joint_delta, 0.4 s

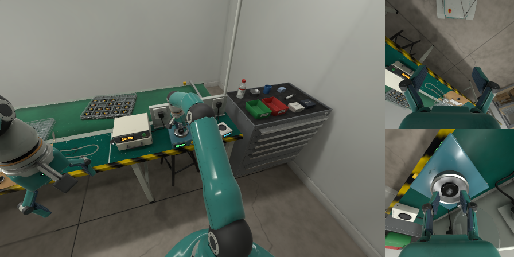R joints 39 44 58 -26 61 57, 484 -625 98, 1 -17 -99, 100 5 0, 46. L joints -45 39 61 -14 94 45, 433 -72 368, 0 0 -100, 0 100 0, 96. Torso joints 494. Camera 100 -72 725, 35 -64 -69, -88 -48 0

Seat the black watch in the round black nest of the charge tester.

R507512509501477503500 L500500500500500500500
